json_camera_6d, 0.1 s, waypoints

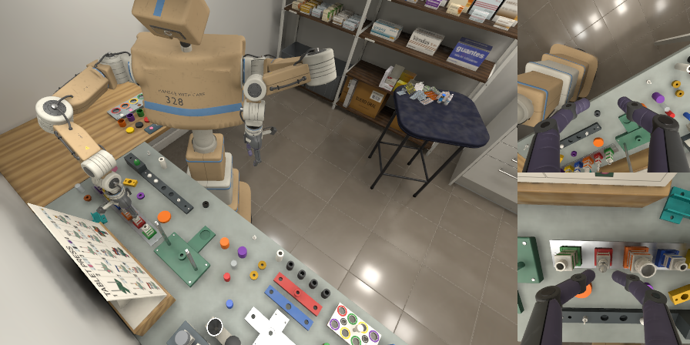R -524 164 1068, -4 60 80, -77 -53 36, 22, tips 0 -20 146, 0 19 147. L -23 -57 1019, -4 61 80, 38 75 -55, 37, tips 0 27 146, 0 -27 147. Base. Camera 1081, 4 -60 -80
{"right": {"position": [-0.524, 0.164, 1.068], "rotation": [-0.640, 0.599, -0.482, -0.768, -0.532, 0.358], "gripper": 0.022, "thumb": [0.000, -0.020, 0.146], "index": [0.000, 0.019, 0.147]}, "left": {"position": [-0.023, -0.057, 1.019], "rotation": [0.925, -0.279, 0.256, 0.377, 0.745, -0.550], "gripper": 0.037, "thumb": [0.000, 0.027, 0.146], "index": [0.000, -0.027, 0.147]}, "base": [0.000, 0.000, 0.000]}

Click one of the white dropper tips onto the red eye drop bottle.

{"right": {"position": [-0.524, 0.166, 1.071], "rotation": [-0.640, 0.599, -0.482, -0.767, -0.533, 0.357], "gripper": 0.022, "thumb": [0.000, -0.021, 0.146], "index": [0.000, 0.019, 0.147]}, "left": {"position": [-0.023, -0.057, 1.018], "rotation": [0.925, -0.280, 0.256, 0.377, 0.745, -0.550], "gripper": 0.037, "thumb": [0.000, 0.027, 0.146], "index": [0.000, -0.027, 0.147]}, "base": [0.000, 0.000, 0.002]}
